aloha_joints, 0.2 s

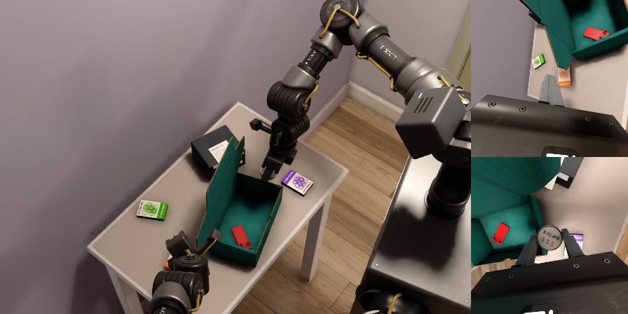R joints 89 38 -121 116 -54 -25 -21, 470 -250 110, 21 6 -98, 7 -100 -5, 48. L joints 90 34 -123 112 -11 -25 -150, 549 80 185, 44 -58 -69, -70 26 -67, 0. Torso joints 777. Base. Camera 125 661 1558, 25 -51 -82, -90 -43 -1
[1.567, 0.591, -2.154, 1.961, -0.189, -0.428, -2.619, 0.00, 1.558, 0.666, -2.110, 2.030, -0.947, -0.429, -0.369, 0.44, 0.777, 0.000, 0.000, 0.000]

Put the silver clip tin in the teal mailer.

[1.569, 0.591, -2.154, 1.963, -0.191, -0.428, -2.616, 0.00, 1.552, 0.528, -2.094, 2.046, -0.981, -0.450, -0.345, 0.42, 0.776, 0.000, 0.000, 0.000]
